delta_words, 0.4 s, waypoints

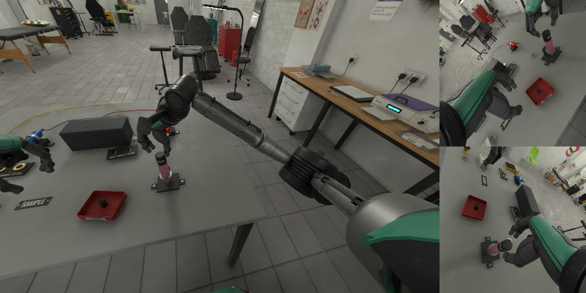R -172 332 346, 1 100 1, -92 0 39, 43, tips 15 17 124, 24 76 125, 6 76 125, -10 41 61, -22 40 55. L -404 299 213, 0 100 -1, -23 -1 -97, 42, tips 15 -18 125, 24 -75 126, 7 -76 125, -10 -40 66, -21 -40 59. Base. Head -20 34. Camera 1293, 3 67 75, 100 -5 0

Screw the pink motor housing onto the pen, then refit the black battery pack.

R right 45 up 51 away 8 tipaway 0 open 1t500500500i500500500m500500500r500500505l500499505 L right 0t500501500i500500500r500500500l500500500
